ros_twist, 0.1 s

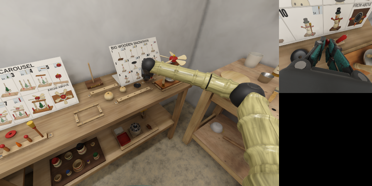R 945 -51 876, 64 1 -76, 2 -100 0, 12. Base. Head 0 40. Camera 135 0 1396, 76 0 -64, 0 -100 0

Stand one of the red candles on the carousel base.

twist: {linear: {x: 0.001, y: -0.001, z: 0.054}, angular: {x: 0.00, y: 0.00, z: 0.00}}
gripper: {position: 0.000}
cmd_vel: {linear: {x: 0.000, y: 0.000}, angular: {z: 0.00}}
head: {pan: 0.00, tilt: 0.00}
